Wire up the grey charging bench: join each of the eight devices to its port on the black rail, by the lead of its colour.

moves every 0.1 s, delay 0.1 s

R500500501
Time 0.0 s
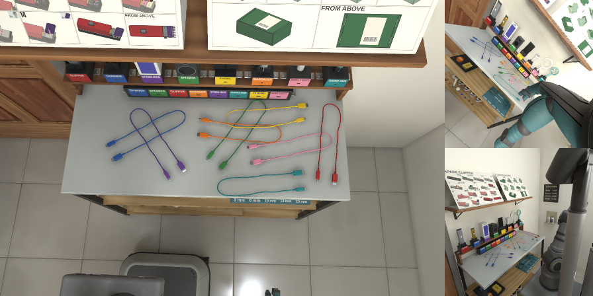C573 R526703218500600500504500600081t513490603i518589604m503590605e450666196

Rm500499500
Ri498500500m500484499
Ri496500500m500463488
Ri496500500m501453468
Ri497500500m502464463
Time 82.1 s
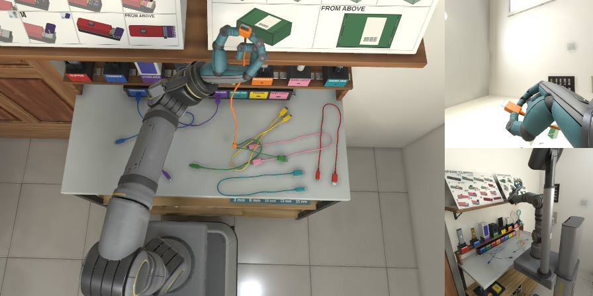C573 R510609330526418551589500455006t516525591i515550592m505538553e458645244

hold
hold
hold
Rt501521488
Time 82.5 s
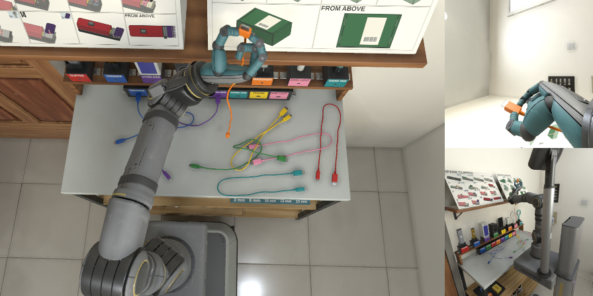C573 R510609330526418551589500455006t516525591i515550592m505538553e458645244

hold
hold
hold
hold
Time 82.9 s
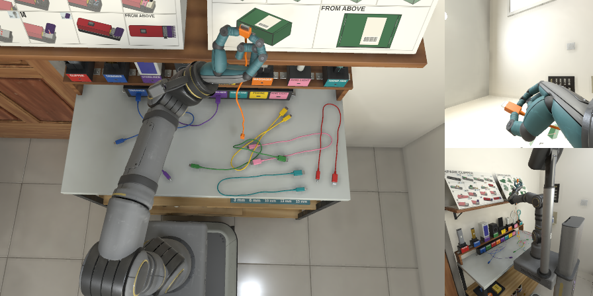C573 R510609330526418551589500455006t516525591i515550592m505538553e458645244

hold
hold
hold
hold
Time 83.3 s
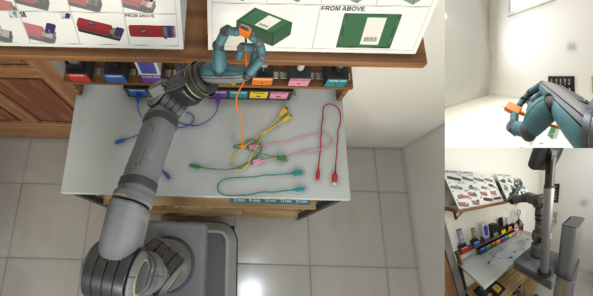C573 R510609330526418551589500455006t515525591i515550592m505538553e458645244

hold
hold
hold
hold
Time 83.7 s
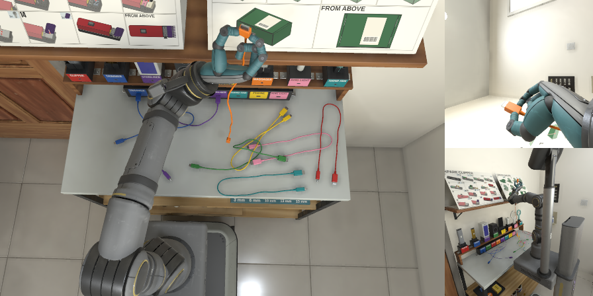C573 R510609330526418551589500455006t515525591i515550592m505538553e458645244

hold
hold
hold
hold
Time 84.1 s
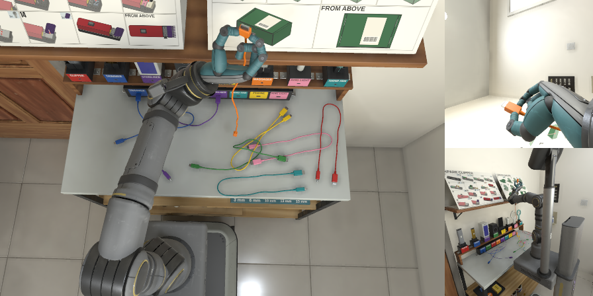C573 R510609330526418551589500455006t515525591i515550592m505538553e458645244

hold
hold
hold
hold
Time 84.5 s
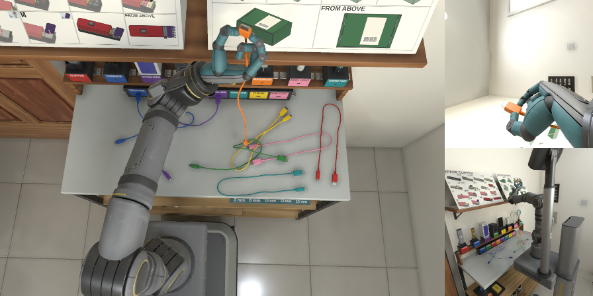C573 R510609330526418551589500455006t515525591i515550592m505538553e458645244

hold
hold
hold
hold
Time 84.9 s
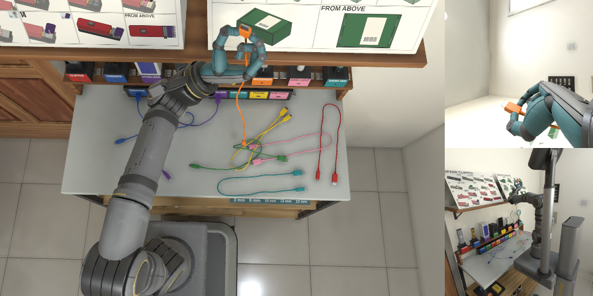C573 R510609330526418551589500455006t515525591i515550592m505538553e458645244

hold
hold
hold
hold
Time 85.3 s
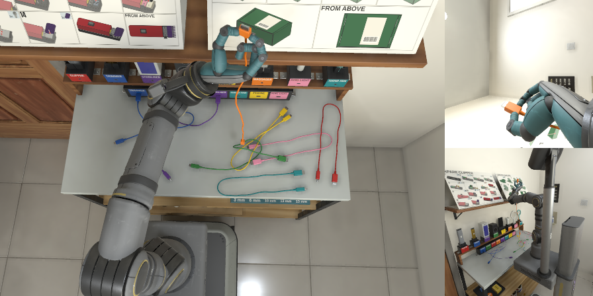C573 R510609330526418551589500455006t515525591i515550592m505538553e458645244

hold
hold
hold
hold
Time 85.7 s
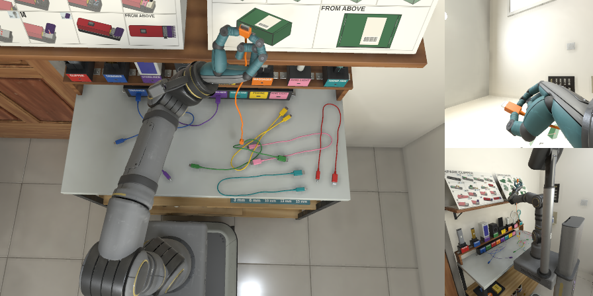C573 R510609330526418551589500455006t515525591i515550592m505538553e458645244

hold
hold
hold
hold
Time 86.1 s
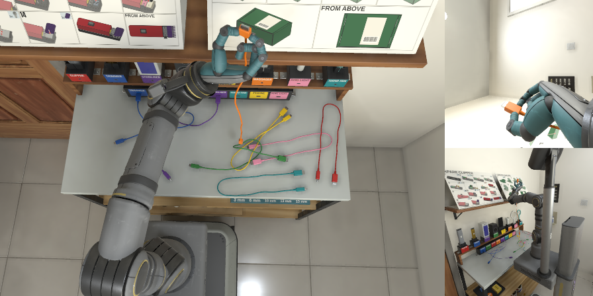C573 R510609330526418551589500455006t515525591i515550592m505538553e458645244

hold
hold
hold
hold
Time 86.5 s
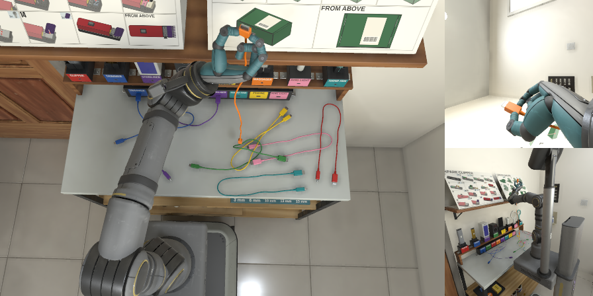C573 R510609330526418551589500455006t515525591i515550592m505538553e458645244

hold
hold
hold
hold
B498501500
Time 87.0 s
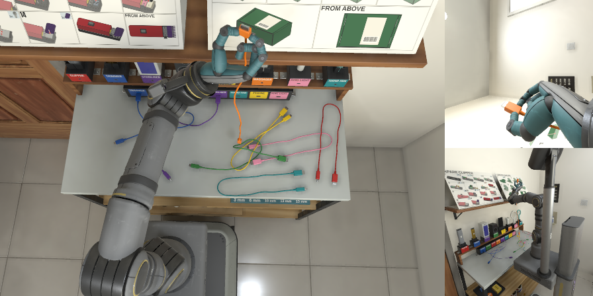C573 R510609330526418551589500455006t515525591i515550592m505538553e458645244

B491508500
B479518500
B469527500
B464531500
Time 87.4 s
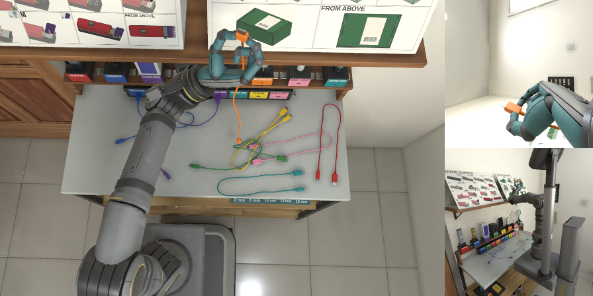C573 R505610325527419551589500455006t515525591i515550592m505538553e451645237

Rt500518490i504482486 B466529500
Rt499514493i503485490m500500499 B474522500
R503501503t498509496i502489493 B486511500
hold
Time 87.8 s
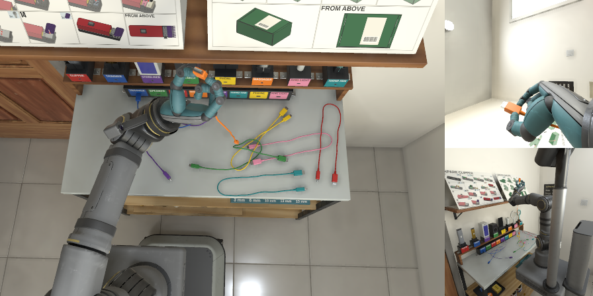C573 R492609310526418551589500455006t514525591i516550592m505538552e442645225

Rt501509496
Rm500500501
hold
hold
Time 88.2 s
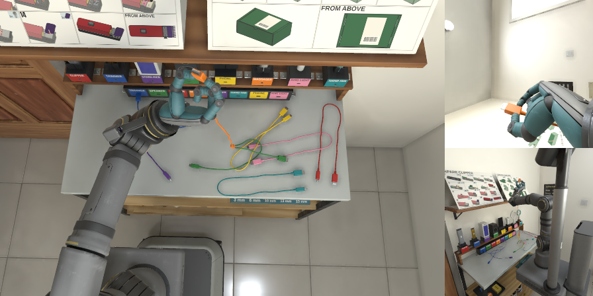C573 R493609311526418551589500455006t513525591i515550592m505538552e442645226

hold
hold
hold
hold
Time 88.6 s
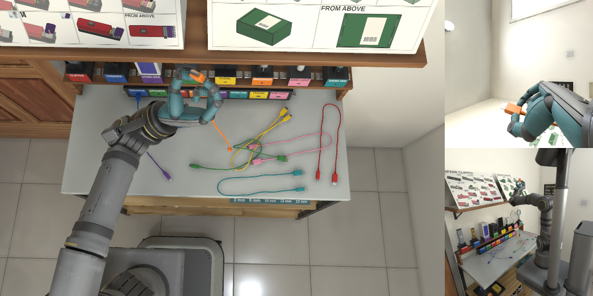C573 R493609311526418551589500455006t513525591i515550592m505538553e442645225

hold
hold
hold
hold
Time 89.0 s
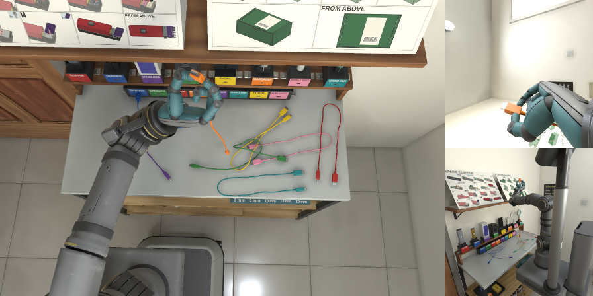C573 R493609311526418551589500455006t513525591i515550592m505538553e442645225

hold
hold
R502503501496501504500
R503506502490501508500
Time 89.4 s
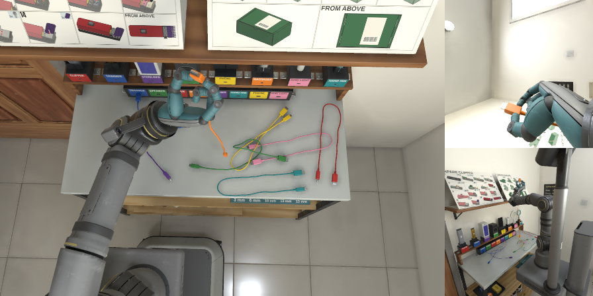C573 R493609311527419552589500454006t513525591i515550592m505538553e441645225

R504510502485501512500
R505512502481501514500
R506514503478500515500
R506516503476499514500t502512495i502488492
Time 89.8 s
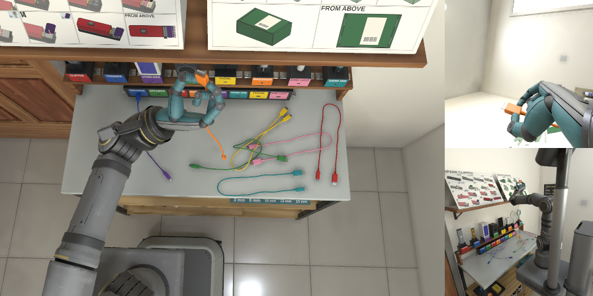C573 R495614312539436566588505452006t513525591i515550592m505538553e437646219

R504519504475497513500t503514493i503486490
R501523504475496512500t503516492i501485489
R492528504476494511500t504518490i498484488
R482534504478493510500t504520489i502482486
